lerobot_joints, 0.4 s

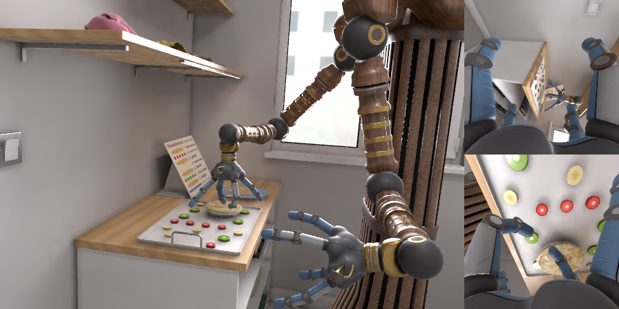R joints 32 44 -98 103 44 -94 126, 507 20 85, -2 1 -100, 59 -80 -1, 49, tips 0 -34 164, 145 0 158, 0 35 164, -145 0 157. L joints 25 -15 64 96 88 -106 131, 239 561 142, 92 -31 -25, 39 62 67, 195, tips 0 110 179, 110 0 179, 0 -110 179, -110 0 179. Torso joints 518. Base. Camera 213 1417 512, 20 -97 -16, -98 -21 5
{"right_j1.pos": 32.4, "right_j2.pos": 43.6, "right_j3.pos": -98.1, "right_j4.pos": 103.4, "right_j5.pos": 44.1, "right_j6.pos": -94.2, "right_j7.pos": 126.3, "right_grip.pos": 25, "right_thumb_x.pos": 0.0, "right_thumb_y.pos": -34.2, "right_thumb_z.pos": 163.7, "right_index_x.pos": 145.4, "right_index_y.pos": 0.0, "right_index_z.pos": 157.9, "right_middle_x.pos": 0.0, "right_middle_y.pos": 34.7, "right_middle_z.pos": 163.6, "right_ring_x.pos": -145.5, "right_ring_y.pos": 0.0, "right_ring_z.pos": 157.4, "left_j1.pos": 25.5, "left_j2.pos": -14.5, "left_j3.pos": 63.9, "left_j4.pos": 96.1, "left_j5.pos": 87.7, "left_j6.pos": -106.5, "left_j7.pos": 130.9, "left_grip.pos": 100, "left_thumb_x.pos": 0.0, "left_thumb_y.pos": 109.7, "left_thumb_z.pos": 178.9, "left_index_x.pos": 109.7, "left_index_y.pos": 0.0, "left_index_z.pos": 178.9, "left_middle_x.pos": -0.4, "left_middle_y.pos": -110.0, "left_middle_z.pos": 178.8, "left_ring_x.pos": -109.8, "left_ring_y.pos": 0.0, "left_ring_z.pos": 178.8, "t1.pos": 517.9, "forward.pos": 0.0, "left.pos": 0.0, "turn_left.pos": 0.0}

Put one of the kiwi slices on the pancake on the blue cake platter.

{"right_j1.pos": 15.3, "right_j2.pos": 42.5, "right_j3.pos": -90.4, "right_j4.pos": 96.1, "right_j5.pos": 43.2, "right_j6.pos": -93.6, "right_j7.pos": 134.0, "right_grip.pos": 25, "right_thumb_x.pos": 0.0, "right_thumb_y.pos": -34.3, "right_thumb_z.pos": 163.7, "right_index_x.pos": 144.9, "right_index_y.pos": 0.0, "right_index_z.pos": 158.4, "right_middle_x.pos": 0.0, "right_middle_y.pos": 34.8, "right_middle_z.pos": 163.5, "right_ring_x.pos": -145.7, "right_ring_y.pos": 0.0, "right_ring_z.pos": 157.2, "left_j1.pos": 25.4, "left_j2.pos": -14.5, "left_j3.pos": 64.0, "left_j4.pos": 96.0, "left_j5.pos": 87.7, "left_j6.pos": -106.5, "left_j7.pos": 130.7, "left_grip.pos": 100, "left_thumb_x.pos": 0.0, "left_thumb_y.pos": 109.8, "left_thumb_z.pos": 178.8, "left_index_x.pos": 109.7, "left_index_y.pos": 0.0, "left_index_z.pos": 178.9, "left_middle_x.pos": 0.0, "left_middle_y.pos": -109.8, "left_middle_z.pos": 178.8, "left_ring_x.pos": -109.8, "left_ring_y.pos": 0.0, "left_ring_z.pos": 178.8, "t1.pos": 518.6, "forward.pos": 0.1, "left.pos": 0.0, "turn_left.pos": 0.0}
